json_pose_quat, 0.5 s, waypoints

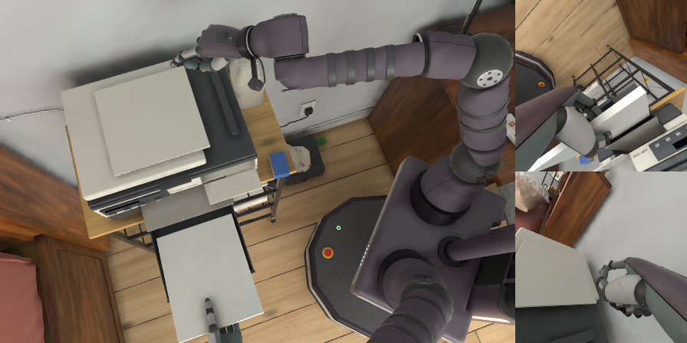R 744 -46 1172, 32 6 -95, 93 18 32, 0, tips 34 89 105, 29 118 140, 5 32 67, -9 29 61, -21 31 56. L 518 421 935, 68 -73 5, -2 5 100, 6, tips 16 -34 138, 21 -54 139, 4 -55 139, -13 -55 136, -27 -53 120. Camera 424 349 1977, 13 -27 -95, -90 -44 1
{"right": {"position": [0.744, -0.046, 1.172], "rotation": [0.106, 0.628, 0.761, 0.126], "gripper": 0.000, "thumb": [0.034, 0.089, 0.105], "index": [0.029, 0.118, 0.140], "middle": [0.005, 0.032, 0.067], "ring": [-0.009, 0.029, 0.061], "little": [-0.021, 0.031, 0.056]}, "left": {"position": [0.518, 0.421, 0.935], "rotation": [0.677, 0.638, 0.260, 0.262], "gripper": 0.006, "thumb": [0.016, -0.034, 0.138], "index": [0.021, -0.054, 0.139], "middle": [0.004, -0.055, 0.139], "ring": [-0.013, -0.055, 0.136], "little": [-0.027, -0.053, 0.120]}}

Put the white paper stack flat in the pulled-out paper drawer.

{"right": {"position": [0.743, -0.046, 1.172], "thumb": [0.035, 0.089, 0.105], "index": [0.029, 0.117, 0.140]}, "left": {"position": [0.519, 0.419, 0.905], "rotation": [0.679, 0.634, 0.259, 0.263], "gripper": 0.000, "thumb": [0.018, -0.056, 0.129], "index": [0.020, -0.040, 0.134], "middle": [0.004, -0.048, 0.136], "ring": [-0.012, -0.053, 0.136], "little": [-0.027, -0.053, 0.121]}}
